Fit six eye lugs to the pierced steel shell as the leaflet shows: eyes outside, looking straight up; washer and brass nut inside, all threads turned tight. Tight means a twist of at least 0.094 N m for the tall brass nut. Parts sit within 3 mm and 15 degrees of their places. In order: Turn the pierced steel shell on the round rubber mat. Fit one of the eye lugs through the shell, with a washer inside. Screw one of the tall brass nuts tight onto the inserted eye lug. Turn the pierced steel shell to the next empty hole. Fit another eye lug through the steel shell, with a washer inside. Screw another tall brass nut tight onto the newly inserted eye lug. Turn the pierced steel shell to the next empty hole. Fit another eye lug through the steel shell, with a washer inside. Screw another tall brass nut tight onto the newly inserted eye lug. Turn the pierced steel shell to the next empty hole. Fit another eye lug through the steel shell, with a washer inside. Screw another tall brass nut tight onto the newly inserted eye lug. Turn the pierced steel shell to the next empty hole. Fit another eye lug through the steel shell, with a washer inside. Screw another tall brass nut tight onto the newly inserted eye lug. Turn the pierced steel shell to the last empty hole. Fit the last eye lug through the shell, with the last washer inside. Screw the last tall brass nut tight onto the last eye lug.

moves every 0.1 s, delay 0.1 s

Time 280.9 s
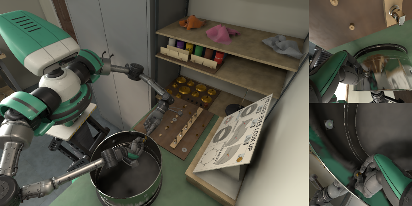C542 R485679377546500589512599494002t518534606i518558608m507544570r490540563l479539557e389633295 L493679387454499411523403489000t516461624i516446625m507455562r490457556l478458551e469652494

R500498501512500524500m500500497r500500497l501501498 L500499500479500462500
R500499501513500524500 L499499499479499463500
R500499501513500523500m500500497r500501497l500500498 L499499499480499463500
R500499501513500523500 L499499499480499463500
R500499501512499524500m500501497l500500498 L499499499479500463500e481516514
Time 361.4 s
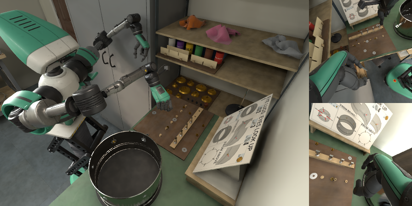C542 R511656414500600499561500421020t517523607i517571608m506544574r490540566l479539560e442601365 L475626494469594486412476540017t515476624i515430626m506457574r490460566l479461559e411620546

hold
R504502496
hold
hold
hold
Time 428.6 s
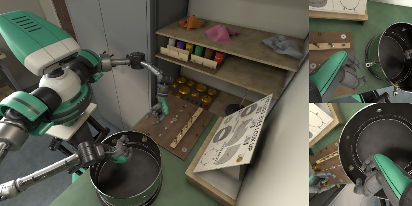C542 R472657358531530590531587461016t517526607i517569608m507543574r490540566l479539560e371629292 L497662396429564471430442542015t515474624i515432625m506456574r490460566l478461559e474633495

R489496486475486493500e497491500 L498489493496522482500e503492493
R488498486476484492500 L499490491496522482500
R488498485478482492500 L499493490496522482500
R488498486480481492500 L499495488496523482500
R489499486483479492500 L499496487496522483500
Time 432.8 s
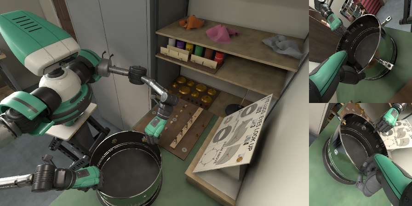C542 R442673319509599489577500563000t517536606i519553608m507543572r490540566l479539560e337624300 L501668368511598486578500563000t515461625i516445626m506456574r490460566l478461559e477635457

Rt501502498i501496497 Lt503475489i505523488m500500497r500500497l501499498
Rt501509494i502489493m500500499r500500498l500500498 Lt505465482i507531480l501499497
R499500500t502515489i503483487m500500497r500500497 L500497500t505467483m500500497r500500497
R499498500t502516489i503482487l501500497 L500495500i507530482m500500497r500500497l500500498
R499495500t502517489i503482486m500500497r500500497 L499493500m500500497l500500498
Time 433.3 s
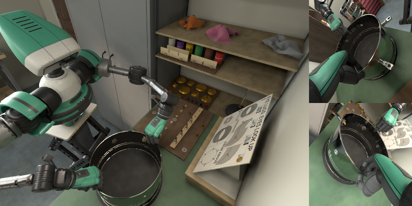C542 R442673319509599489577500563000t518538606i520552608m507543571r490540564l479539558e337624300 L501668368511598486578500563000t515459624i517448625m506456571r491460563l479460556e477635457

R499493499m500500497r500500497l501501497 L499491501m500500497r500500497l500500498
R501492498500498500500i504482486m500500497 L497491503500498500500
R503492496500495500500m500500497r500500497l500500498 L495492506500495500500m500500497r500500497l500499498
R507494493500492500500m500500497l500500498 L492495509500491500500
R510497490500489500500m500500497r500501497l500500498 L489495512500488500500m500500497r499499498l500499498
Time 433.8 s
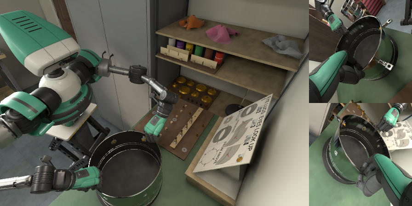C542 R442671318509599490575500566000t517538606i519552609m507543566r490540560l479540554e338624299 L500665369512598487576500566000t515459624i517447625m507456567r491460559l479460554e477635459

R513497488500486500500 L486496514500485500500
R515496487500483500500m500501498l500501498 L482496515499483500500e501501535
R518496487499482500500 L480497515500482500500m500499498r500499499l500499499
R519498488499482500500m500501499r499501499 L479497514500482500500
R520498489499482501500 L478497512500482500500
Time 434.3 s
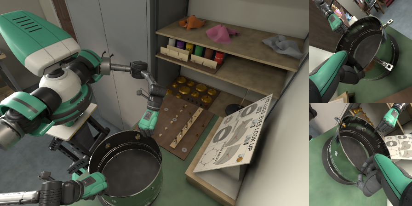C542 R450670312512599493555499583000t517538606i519552609m507544563r490541557l479541552e350626295 L493665375515598490555500583000t515459624i517447625m507456564r490459557l478459552e477636475

R520498490499482501500 L477498511500482500500r500498499
R521498492500483501500r500502499l500501500 L477498510500482500500
R521498494500483500500 L476497508500482500500
R522498495499482500500e538500501 L476497507500482500500
R522497497499482500500e540498503 L475497505500482500500
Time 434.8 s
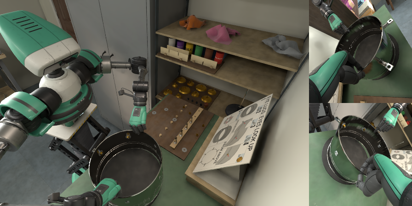C542 R461670307513599497526499597000t517538606i519552609m507545562r490543556l478542551e370628292 L482665380517598496526500597000t515459624i517447625m507455563r490457556l478458551e476635486

R522497498499482500500e542497505 L476497503499482500500
R522498500499483501500 L476498502499482500500
R520498501499485500500 L478497500500484500500
R516497502499487500500 L481497499500486501500e503493492
R511497502499490500500 L486497499500490501500
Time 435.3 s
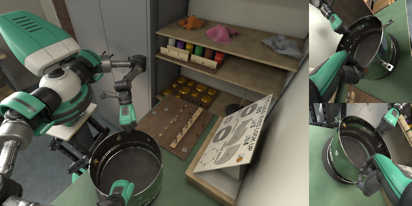C542 R473670306514599501495500600000t517538606i519552609m507545562r490543556l478542551e390627295 L470665381518598501495500600000t515459624i517447625m507455563r490457556l478458551e476633487

R508497503499493500500 L490498500500493500500
R504500502 L494500500
R500503501 L497502500
R499505501 L499504500
R498505501 L499504500
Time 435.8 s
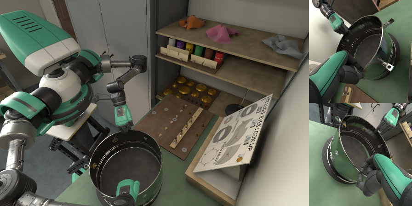C542 R477671307514599502484500599000t517538606i519552609m507545562r490543556l478542551e398628298 L466666381518598502484500599000t515459624i517448625m507455563r490457556l478458551e477632484

R499504501 L499504501
R498504501 L499502500
L499501499
L499500499
hold
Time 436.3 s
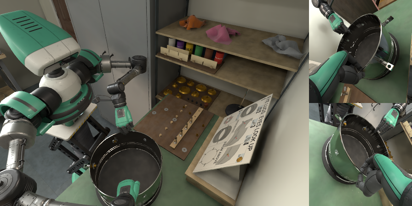C542 R477672307514599502484500599000t517538606i519551608m507545562r490543556l478542551e398628298 L466668381518598502484501599000t515459624i517448625m507455563r490457556l478458551e477634485

hold
hold
Re500495499
Re500491499
hold
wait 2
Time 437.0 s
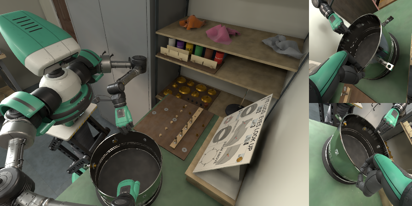C542 R477673307514599502484500599000t517538606i519551608m507545562r490543556l478542551e397626298 L466668381518598502484501599000t515459624i517448625m507455563r490457556l478458551e477634485

R498505499501500500500t502513493i503487490 L499501499t504476489i504522489
Rt501504498i501496497 Lt501493498i501507498
R498504499t500499500i500501500 Lt500501500i500499500
R498504499499500501500t500499500 Lt500501500i500499500
Rt500498500i499502501 Lt501501500i500498500
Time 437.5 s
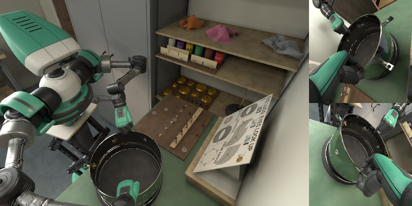C542 R477673307514599503484499599000t517537606i519552608m507545562r490543556l478542551e397626298 L466668381518598502484501599000t514461624i516446625m507455563r490457556l478458551e477634485

Rt500497500i499503500 Lt501501500i500498500
Rt500493502i499509500m500499502r500499502l500499501 Lt501505500i499494500m500500502r500501502l500501501
Rt500489501i498514499m500499506r500498503l501498503 Lt501513499i499488500m500501505r500502504l501502503
Rt499486500i498517499r500498507l501497504 Lt500513499i498487500m500503506r500503505l501502506
Rt499489500i499513500m500500505r500500504l501499505 Lt500509500i499491500m500500505r500501506l500500504
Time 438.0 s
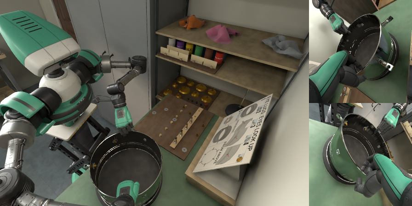C542 R477674307514599502484500599012t517527607i518564608m507544566r490542558l478540553e397626298 L465668381518598502484500599009t515470624i516438625m507456566r490458558l478460553e477634484

Rt499495500i499507500m499500504r500500503 Lt500503500m500499504l500501502
Rt500499500m499500504r500500502l500500502 Lm500499504r500499503l500500502
Rm499500505l500500502 Lm500500502r500500502
Rm500500506r500500502 Lm499500502r500500502l500500502
R500501500m500501507r500500502l500500502 L500498500m499500502
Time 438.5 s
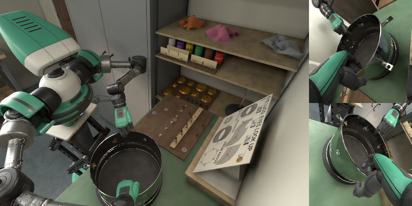C542 R477673307514599502484500599024t516520607i516574608m506543569r490541564l478539558e397626298 L465668381518598502484500599017t515476624i515431625m507456572r490459564l478460558e477634484

R500498500m500501508 L500496500r500501501
R500494500m500502509r500499501e501494500 L500492500l501500501
R500489500m500502507r500499501 L501487500m500500501
R500482502m500501502 L501483502500499500500
R499477509500502500500m500499496 L502479507500498501500
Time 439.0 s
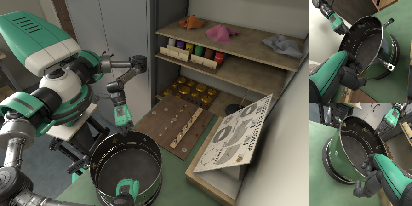C542 R477670307513599502484500599025t516520607i516574608m506545580r490540566l478539560e397624298 L466664381517598502484500599017t515476624i515431625m506456574r490460566l479460559e477633484

R497476517501504500500m500499495 L503477515500496502500l500501500
R495478528501507501500m500499496 L505476525500494504500e495488523
R494482538501509501500 L508478533500492505500e491488530
R493484549501512501500 L511480542500489506500
R492487555501513501500 L512482549500487507500
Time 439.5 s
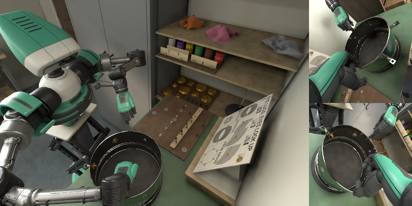C542 R475659320513599501495499600024t516520607i516574608m506544575r490540566l478539560e393621296 L468653393512599503474500597017t515476624i515431625m506456574r490460566l479461559e475627493

R494491559501514502500 L513484553500486508500
R498492559501514502500 L513484554500486509500
R504494559502514502500 L513484555500486509500
R508496559502515501500 L514483555500486509500
R512498559502515501500 L514483554500486509500
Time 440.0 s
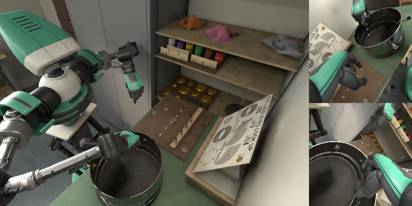C542 R473655350509600500520499598024t516520607i516574608m506544574r490540566l478539560e390620296 L474644420496600502451496587017t515476624i515431625m506456574r490460566l479461559e461625517

R515498559502514501500e525484512 L514484554500485509500
R517500559502514501500e529481515 L514484555500485509500
R517501559501514501500e532481519 L514483555500486508500
R516508557501514501500 L514484555500486508500
R516512555501515501500 L514483555500486508500
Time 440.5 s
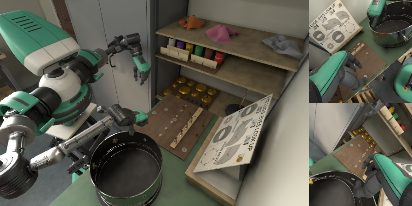C542 R480655380505600500544498590024t516520607i516574608m506544574r490540566l478539560e404613302 L480636448482598498432489572017t515476624i515431625m506456574r490460566l479461559e441623534

R515520553501515501500 L513484553500486509500
R515525551501514501500e533489531 L512485550500487508500
R515531549502514500500e532490534 L511488543500489507500
R515534548501515500500 L509490535501491505500
R514536547501515501500 L506493524501494504500
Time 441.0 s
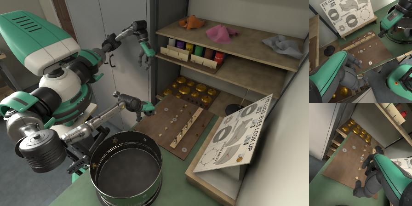C542 R487667407502600500566499575024t516520607i516574608m506544574r490540566l478539560e421607317 L485628474470595491419480555017t515476624i515431625m506456574r490460566l479461559e428621540

R514537547501514501500 L504495515501496503500
R514536547501514500500 L502497507
R514536547501515500500e526513551
R514535546501515500500e522520551 Le499500500
R513534544501513501500e518535545 L499500500e501502501
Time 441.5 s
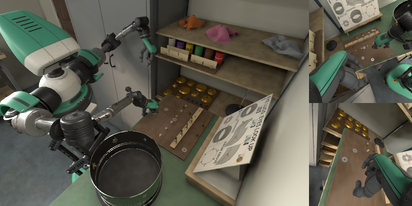C542 R494686431498600502583500556024t516520607i516574608m506544574r490540566l478539560e437611341 L486626479467594490417476551017t515476624i515431625m506456574r490460566l479461559e427621540

R511530538501512501500e513544537 Le501503501
R509524531501510500500e507542530
R507518521500507499500e503534523
R505512513500505499500e500526514
R502506506
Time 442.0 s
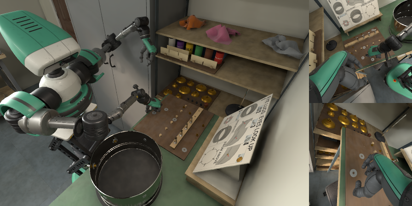C542 R498698448497600503591502541024t516520607i516574608m506544574r490540566l478539560e442629359 L486626479467594490417476551017t515476624i515431625m506456574r490460566l479461559e427622540

hold
hold
R500501500
R501504501
R502508502e499512503
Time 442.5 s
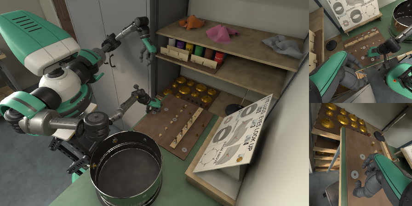C542 R499700449498600503592501540024t516520607i516574608m506544574r490540566l478539560e442633361 L486626479467594490417476551017t515476624i515431625m506456574r490460566l479461559e427621540

R503513503499500500500e498520506
R503515502e497522506
R502514502e497519505
R501511501e497515503
R500509500e498512502
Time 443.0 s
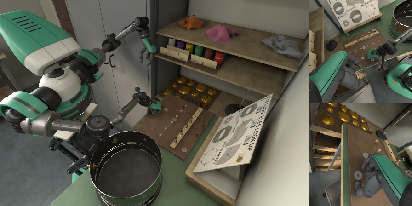C542 R500706450497600503592501540024t516520607i516574608m506544574r490540566l478539560e441641363 L486626479467594490417476551017t515476624i515431625m506456574r490460566l479461559e427621540

R500506499e498509501
R499505499e498508499
Re499505500
hold
Ri500500502
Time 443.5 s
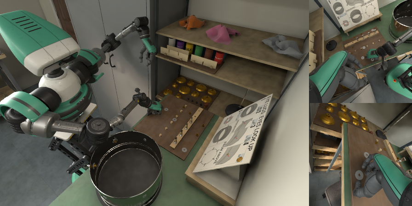C542 R500707450498600503592501540024t516520606i517574606m506544574r490540566l478539560e440645363 L486626479467594490417476551017t515476624i515431625m506456574r490460566l479461559e427621540

Rt500502501i500498502
Rt500504500i500496501
hold
Rt501504500i501496501
Ri501496501
Rt501503501
Ri500496501
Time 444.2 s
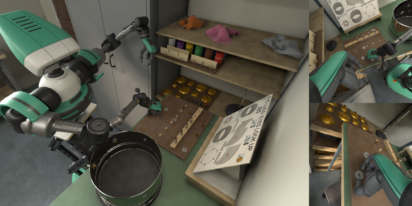C542 R500707450498600503592500540018t517524606i517569607m506544574r490540566l478539560e440645363 L486626479467594490417476551017t515476624i515431625m506456574r490460566l479461559e427621540

Rt501503500i500496501
R500505500t501503500i500496501
Rt500504500i500496501
Ri500496501
Rt500501500i500499500
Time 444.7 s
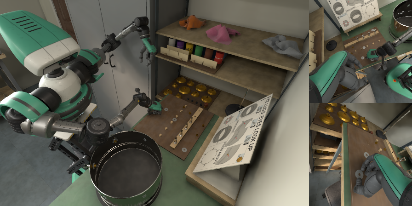C542 R500707450498600503592501540013t517526606i518564607m506543574r490540566l478539560e440645363 L486626479467594490417476551017t515476624i515431625m506456574r490460566l479461559e427621540

Rt500503499i500497499m500500497r500500498l501500498
Rt501504498i501496498r500500497
Rm500500497l501501497
Rt500504499i501494499m500500497r500500497
Rm500500497r500500497l501500498
Rm500500497r500500497l500500498
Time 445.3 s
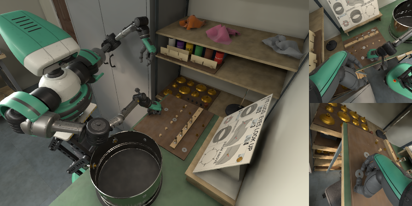C542 R500707450498600503592501540012t517528606i518565607m506544571r490540563l479540557e440645363 L486626479467594490417476551017t515476624i515431625m506456574r490460566l479461559e427621540

hold
Rm500500497r500500497l500500498
hold
R499504500t500504498m500500497r500501497l500501498e499505501
R499503500e498509501
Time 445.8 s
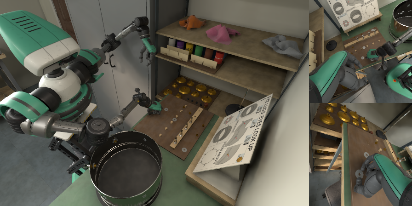C542 R500707450498600503592500540012t517528606i518565607m506544566r490540559l479540553e440645363 L486626479467594490417476551017t515476624i515431625m506456574r490460566l479461559e427621540

R499502500i501494498m500501498l500501498e498509501
R499501499e498508501
R499500499m500501499r499501499l500501499e498507500
R499497499 L500500500
R500493499500501501500
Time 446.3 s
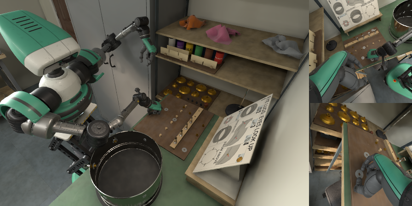C542 R500707450498600503592501540012t517528606i518565607m506545563r490541556l478541551e439649363 L486626479467594490417476551017t515476624i515431625m506456574r490460566l479461559e427621540

R500487496501503502500r500502499
R498483491503505503500t500502499i501495499
R496478483506509505500t500501499i501496499m500500501r500500501l501499501
R495473476509513508500m500499503r500499503l501499502 L500500498
R493471468511517511500 L502502494500500499500
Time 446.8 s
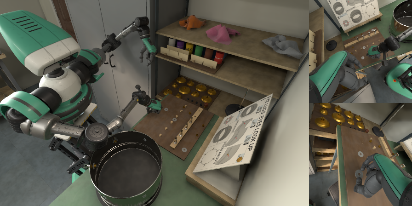C542 R499698445493599509595504531012t518528607i518565608m506545564r490542556l478541552e439647358 L486626479467594490417476551017t515476624i515431625m506456574r490460566l479461559e427621540

R492471463513520513500i500496498 L505505488
R491471460514521514500t499502499i500495498e489499461 L509509479500501498500
R490471459515522515500t500503498i501495497m500501499r500500499e487499461 L513512470501501496500
R490471458515522515500i501494497m500501498r500501498l500501499e484505465 L517517460501502495500
R490472458515522515500t500504498m500501498e481509468 L520520453501502495500
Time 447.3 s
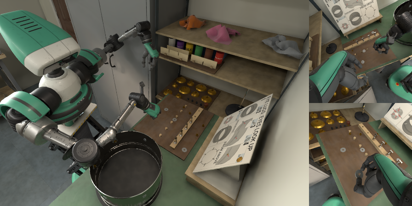C542 R494683427479590538597523498012t518528607i518565608m506544565r490542558l479541553e434647339 L491631469471595491417479552017t515476624i515431625m506456574r490460566l479461559e432622538

R490471458515522515500m500500498r500501498l500501498 L522521450501502494500
R489472458514523515500 L523522449501502494500
R488472459515522515500t499504498 L523522448501502494500
R488472459515522515500 L523522448501501493500
R488473459516521515500 L523522448500501493500e533508468
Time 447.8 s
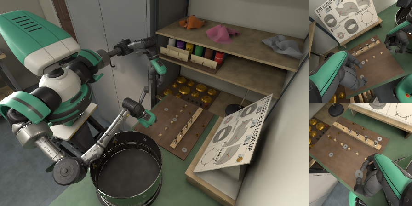C542 R488667407480570568581551472012t518528607i517565608m506545563r490543556l478542551e424650323 L503642443479598495418485555017t515476624i515431625m506456574r490460566l479461559e451625527

R488474458516521515500 L523522448500502493500e530506467
R488479457517521514500 L523522448501502493500
R489485455518521514500 L523522448501501493500
R490493453518520514500e463504476 L523522448501501494500
R492499453518520514500e461503478 L522522448501502494500
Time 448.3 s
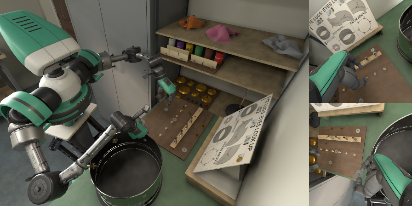C542 R483656385496543590552578465012t517528607i517565608m506545563r490543556l478542551e409652310 L516654417489599497418493557017t515476624i515431625m506456574r490460566l479461559e468629508

R493507456518520514500 L522523450501502493500
R493515461518520514500 L521524454500501493500
R494524470518520514500t500502499i501495498 L518526461500501495500
R495531480518519513500t500501499i501496498m500500501r500500501l501499501 L514528470500501496500
R496536492516518512500m500500503r500499502l501499502 L510531480500501496500
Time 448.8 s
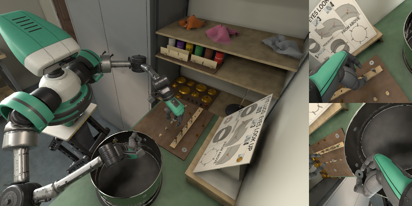C542 R481662366523515596519596480012t517528607i517565608m506545563r490543556l478542551e389655301 L527666393498600499420498560017t515476624i515431625m506456574r490460566l479461559e476634487

R497537502514516511500t499501499r500499503l501499503 L506532489e500510491
R498532510511513508500m500499503 L503529496e499508497
R498526513508510506500 L502525500
R498517514505506504500 L501519501
R498509514 L500512501
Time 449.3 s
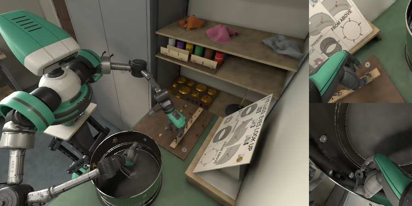C542 R481678368544501590501600499012t517527607i518565608m506544567r490542559l479541554e378661302 L529681389500600500420500560017t515476624i515431625m506456574r490460566l479461559e476639482

R498503511 L500505500
R499501507
R499500504
hold
hold
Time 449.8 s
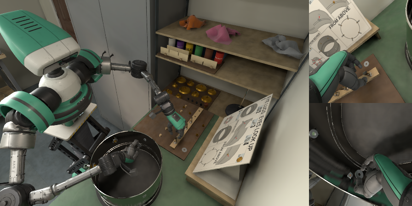C542 R480679372545500589500600500012t517527607i518565608m506544567r490542559l479541554e378663303 L529683389501600499420501560017t515476624i515431625m506456574r490460566l479461559e476640482

hold
Re501493496
Re502483490
Re503475488
Re503474489
Re503474490
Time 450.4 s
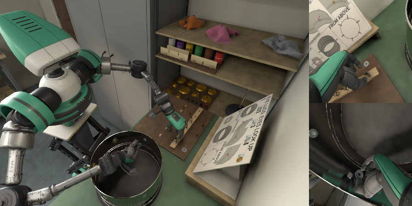C542 R480679372545500589500600500012t517527607i518565608m506544567r490542559l479541554e379657300 L529683389500600499420501560017t515476624i515431625m506456574r490460566l479461559e476641482

R500500500e505477492
Re504478493
Re504479494
R500499500e504479495
Re504480496
